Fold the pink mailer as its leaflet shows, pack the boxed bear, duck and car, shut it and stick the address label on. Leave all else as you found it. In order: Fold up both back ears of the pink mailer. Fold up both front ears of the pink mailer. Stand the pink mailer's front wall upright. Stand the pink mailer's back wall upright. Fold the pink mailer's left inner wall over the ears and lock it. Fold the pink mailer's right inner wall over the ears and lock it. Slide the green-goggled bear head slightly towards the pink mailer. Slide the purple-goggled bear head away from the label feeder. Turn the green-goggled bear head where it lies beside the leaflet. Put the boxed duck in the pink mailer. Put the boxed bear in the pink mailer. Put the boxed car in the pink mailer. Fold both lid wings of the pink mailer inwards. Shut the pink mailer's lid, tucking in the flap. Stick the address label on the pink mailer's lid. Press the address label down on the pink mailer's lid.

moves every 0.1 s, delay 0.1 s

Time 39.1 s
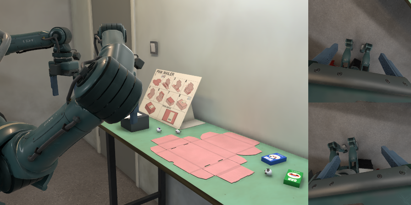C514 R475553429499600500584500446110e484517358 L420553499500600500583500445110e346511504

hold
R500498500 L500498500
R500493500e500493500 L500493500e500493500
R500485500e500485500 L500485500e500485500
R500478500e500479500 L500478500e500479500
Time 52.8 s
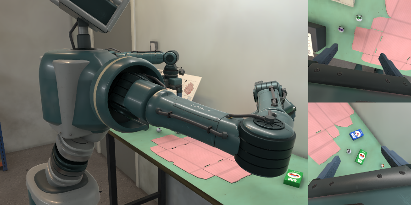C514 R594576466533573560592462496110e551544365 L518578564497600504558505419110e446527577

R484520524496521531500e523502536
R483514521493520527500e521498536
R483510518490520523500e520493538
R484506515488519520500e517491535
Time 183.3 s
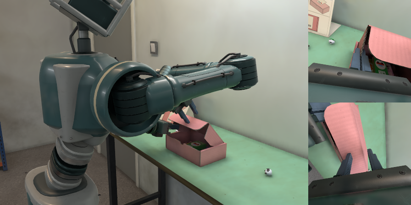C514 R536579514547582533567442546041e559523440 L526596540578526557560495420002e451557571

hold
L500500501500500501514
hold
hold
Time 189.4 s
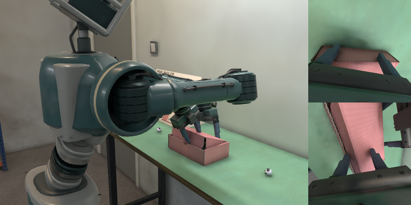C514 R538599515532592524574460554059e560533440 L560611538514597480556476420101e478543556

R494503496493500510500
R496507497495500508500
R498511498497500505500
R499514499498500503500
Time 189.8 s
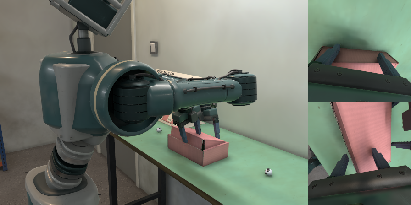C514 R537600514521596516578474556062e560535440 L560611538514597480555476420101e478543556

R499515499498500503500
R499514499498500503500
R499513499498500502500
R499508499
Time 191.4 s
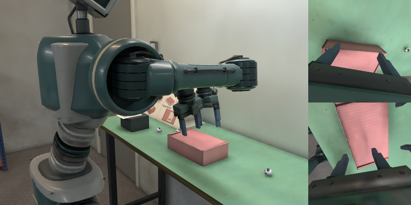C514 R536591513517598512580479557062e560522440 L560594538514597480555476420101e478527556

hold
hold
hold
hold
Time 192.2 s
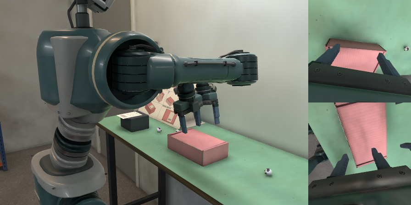C514 R536590513517598512580479557062e560521440 L556593542514597482554477419097e475525559

L475496520522515496496
L472495518527519495500
L469494520528519495496
L466493521527519495500e477476516
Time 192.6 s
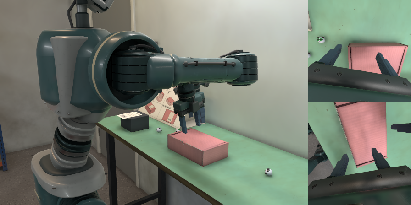C514 R536590513517598512580479557062e560521440 L544591550520597513532506405089e465516567

L466492520527519495496e475477515
L466492520527520495500e475480513
R502500500 L465493519527519495496
R514497499501500502500 L462492519527519495500
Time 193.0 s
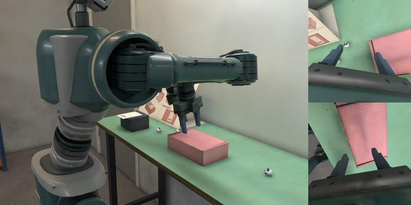C514 R536590513517598512579479557062e560520440 L530588558534584542507542410081e455508573

R528494498501500505496 L456493519527519495496e459508518
R544493497502499509500 L449496520526518495500e442528521
R553491497503499510496e506502484 L442499520525518495496e423539519
R549492496503500509496 L439500520524517495500e409539509
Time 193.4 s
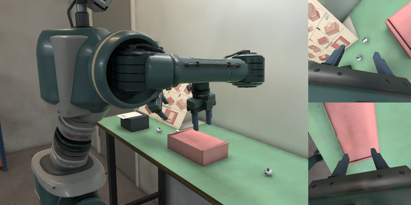C514 R553587513506599514581487557057e563521432 L508586566553562558489573432073e431517580

R537492497503500507496 L438500519525517495496e401531496
R520496498501499504496 L438500518525517494500e397518482
R507499500500500501496 L438500518524516495496e404501471
R500501500500500500496 L438501520522515496500
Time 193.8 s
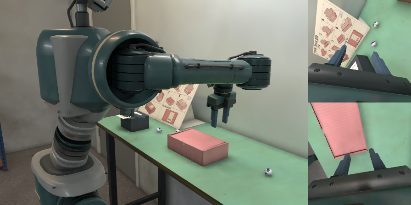C514 R563585513499599516582492557049e564521429 L483586573571537561483592464065e390525573

R500500500500500500496 L438502523520513496496
R500501499500500500496 L439505525514509497500
R500501500500500500496 L441507527507505499496e470474476
R500500500500500499496 L450507524504503500500e483479485
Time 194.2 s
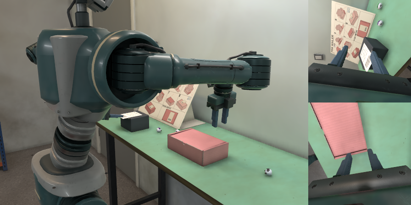C514 R563585513499599517581491557041e564521429 L457588583579523556483597486057e370514560

R500500500500500500496 L462505520503502499496
R500500500500500500496 L480502511501501499500
R500500500500500500496 L493500505500500500496
R500500500500500500496 L500500500500500500500
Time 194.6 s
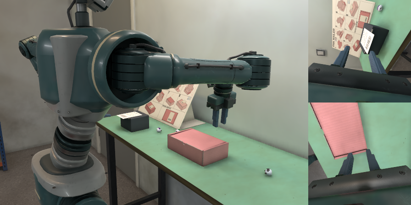C514 R563585513499599517581491557033e564521429 L446589588581521555482598488049e368510558

R500500500500500500496 L501500500500500500496
R500500500500500500496
R500500500500500500496 L500500500500500500496
R500500500500500500496
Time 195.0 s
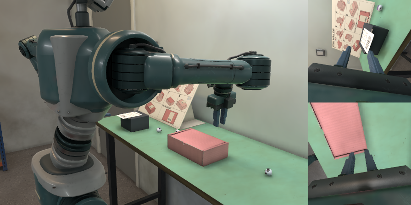C514 R563585513499599517581491557025e564521428 L446589588581521555482598488041e368510558

R500500500500500500496 L500500500500500500496
R500500500500500500496
R500500500500500500496 L501500500500500500496
R500500500500500500496
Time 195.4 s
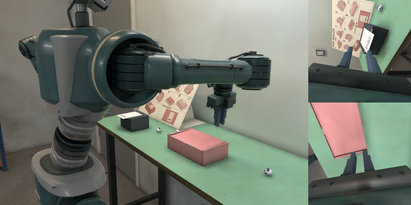C514 R563585513499599517581491557017e564521429 L446589588581521555482598488033e368510558

R500500500500500500496
R500500500500500500496 L500499500
R500500500500500500497
R500500500500500500497
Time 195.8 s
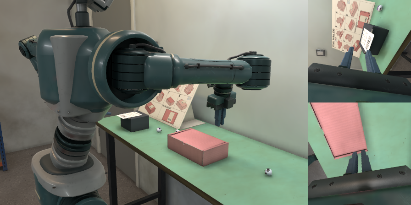C514 R563585513499599517581491557009e564521429 L446589588581521555482598488033e368510558

L500500500500500500497
R500500500500500500497 L500500500500500500492
L502506502501500498500
L507514504503500496500
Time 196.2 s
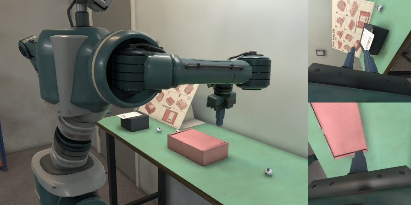C514 R563585513499599517581491557000e564521429 L446590588581520555484598489025e369511559

L511520506504501495500
L512521506504501495496
L513519506504500494500
L515516507503500494500
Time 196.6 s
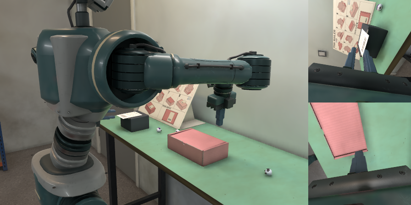C514 R563585513499599517581491557000e564521428 L451598590583510555491599495021e379522567

L518512510503500495500
L519507513502500497480
L516503510502500498500
L509501505
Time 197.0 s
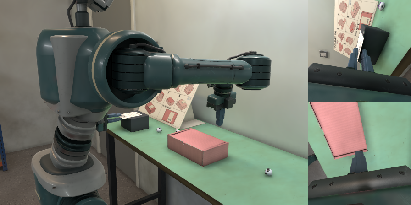C514 R563585513499599517581491557000e564521428 L458601595583503555497600498003e387529571

hold
L502501501
hold
hold
L501496501499500502500
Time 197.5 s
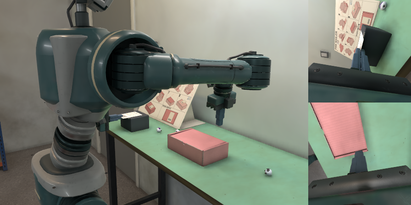C514 R563585513499599517581491557000e564521429 L459601595583503555498600499000e387529571

L501492501498500502500
L501487501499500502500
L499486499499500503500
L497479496497500505500
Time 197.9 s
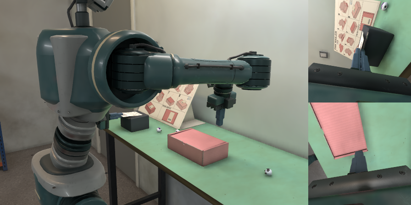C514 R563585513499599517581491557000e564521428 L459598595583506555495600497000e383525569

L499472490495500507500
L516474474496500506500
L536483457497500505500
L548492450
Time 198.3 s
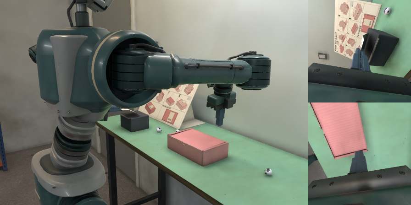C514 R563585512499599517581491557000e564521428 L463588588582516555487599491000e376518565

L551497448499500501500
L551500449
L551501449
L551501449500499501500e567545511
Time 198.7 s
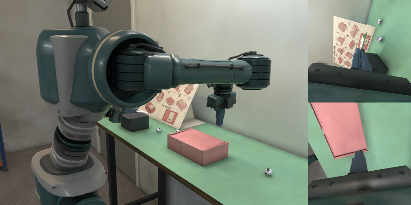C514 R563585513499599517581491557000e564521429 L485586567581518555485598490000e395533574

L552500448e572545503
L552499449e575542493
L551500449e572538484
L551499449500500501500e570535475
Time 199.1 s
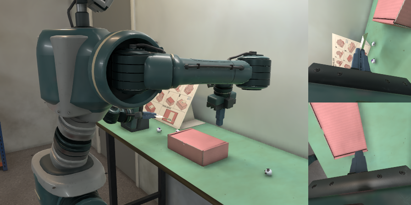C514 R563585513499599517581491557000e564521429 L506586546580519556484598489000e426551572

L552500448e567531468
L551500448e562526462
L550499449499500500500e556520458
L541499457e544514462
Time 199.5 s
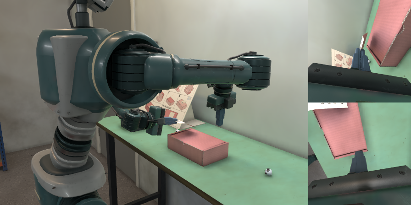C514 R563585513499599517581491557000e564521429 L528586525580520557483598489000e453562558

L531500468e531508471
L517500483
L506499494
hold
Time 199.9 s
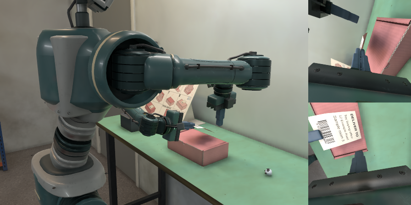C514 R563585513499599517581491557000e564521428 L540586515580521557483598488000e461564550

hold
L501512501
R499502503 L502523500
R494510515499500501500 L499526498498501503500
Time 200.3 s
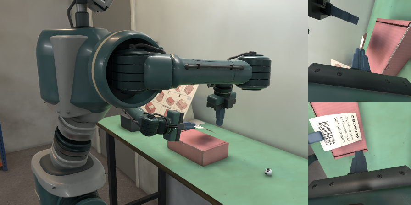C514 R563585513499599517581491557000e564521429 L540589515580520557483598489000e461566549

R488519529498500502500 L495524496496501505500
R485524536498500503500 L494521498496500506500
R486525535498500503500 L496518498496500506500
R492524521 L499510498
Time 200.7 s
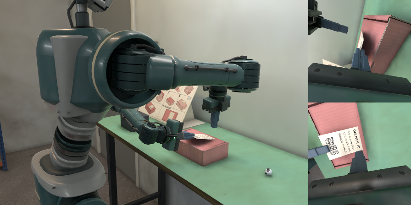C514 R558593524496599514582495558000e557527444 L538599514579528555477596484000e458569548

R497524508 L499504499
R500524500
R500522499
R500514500
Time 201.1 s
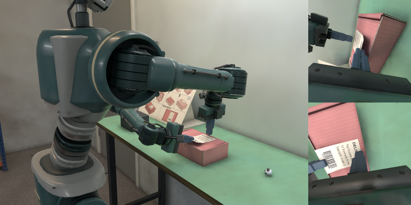C514 R556603528495599513582497558000e555533447 L538601513578531554475595483000e458569547

hold
hold
L500501500500500501512
L500500500
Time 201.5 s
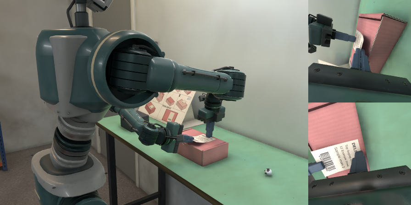C514 R556604528495599514582496557000e555533447 L538601513578530554475595483001e458569547

hold
hold
L498500499e502498500
L490499493498500502500
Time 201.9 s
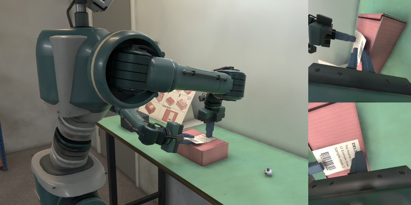C514 R556604528495599514582496557000e555533447 L538600513578531554474595483012e458569547

L481499487496500505500
L478506486494500509500
L484515490493500512500
L495523497493499511500
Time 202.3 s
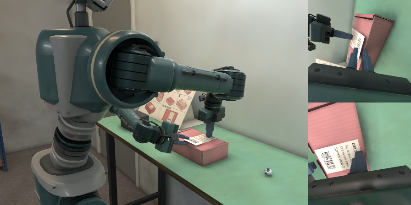C514 R556604528495599514582496557000e555533447 L531602508575541552466591477012e456571547

R499508499 L505526503494499509500
R494507496 L506518504496500506500e501499501
R488506492
R484506489 L501502502
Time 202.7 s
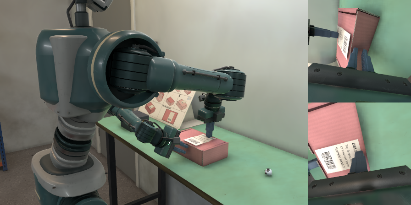C514 R555604528496599514582495557000e556533446 L531609508569553549456585470012e456571546

R483506488500500500500e505499491
R483506489e505497490
R482506488500500500500
R481506488500500500500
